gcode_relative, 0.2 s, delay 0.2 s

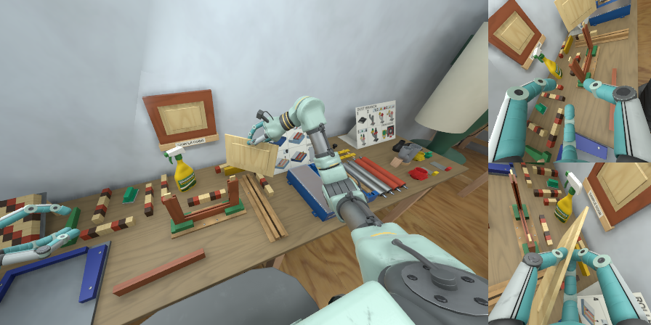R 615 -256 355, 50 59 -64, 75 -66 -3, 1, tips 0 -11 146, 5 5 145, -5 5 146. L 436 290 350, 51 -72 -47, -82 -57 -1, 49, tips 0 33 147, 28 -16 147, -28 -17 147. Base. Head -21 40. Camera 105 -30 710, 71 -27 -64, -36 -93 0

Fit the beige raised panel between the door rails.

T1 G91 G1 X-4.1 Y35.1 Z21.9 A-0.2 B-0.2 C8.4 S29.1
T2 G91 G1 X0.1 Y-0.3 Z0.1 A0.0 B0.0 C0.0 S50.1
